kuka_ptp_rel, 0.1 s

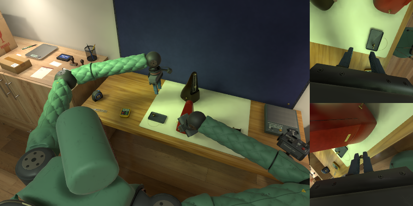R joints 91 63 -91 136 74 -61 112, 615 -165 96, 36 39 -85, -48 -70 -52, 11. L joints 90 33 -79 98 95 -93 -23, 792 40 178, 0 -14 -99, -100 -1 0, 45. Torso joints 494. Base. Camera -136 -300 999, 68 26 -69, 36 -93 0

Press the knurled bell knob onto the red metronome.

R: PTP_REL {A1 -1.06, A2 3.30, A3 0.44, A4 -1.62, A5 6.48, A6 3.06, A7 -1.88}
R: GRIP(0.0)
L: PTP_REL {A1 -1.25, A2 0.30, A3 0.69, A4 1.30, A5 0.00, A6 2.32, A7 0.80}
